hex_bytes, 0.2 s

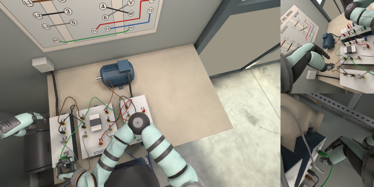R -303 696 -76, -47 41 78, -84 4 -53, 12, tips 13 22 104, 13 57 105, 6 37 58. L -310 483 49, 0 100 0, -59 0 -81, 10, tips 13 -23 104, 13 -55 106, 6 -37 62. Base. Camera 781, 6 94 33, 100 -6 0

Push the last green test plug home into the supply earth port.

7EB7FE787800800800DAB800800800800800800800800800800800800800800800DFB800800800800800800800800800800800800
